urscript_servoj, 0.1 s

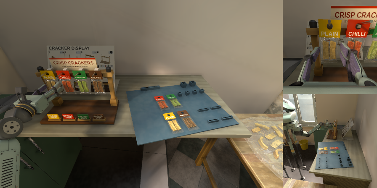R joints -78 54 54 105 99 41 20, 848 213 173, 94 -35 0, -35 -94 0, 62. Torso joints 607. Base. Head -20 36. Camera 239 -30 492, 76 -28 -59, -34 -94 0
servoj([-1.3537, 0.9411, 0.9479, 1.8412, 1.7218, 0.7094, 0.3481])
rq_move(124)
set_torso([0.607])
set_base([0.000, 0.000, 0.0000])
set_head([-0.3491, 0.6282])

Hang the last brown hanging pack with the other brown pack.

servoj([-1.4225, 0.9159, 0.9489, 1.9070, 1.7040, 0.7539, 0.3428])
set_head([-0.3515, 0.6282])
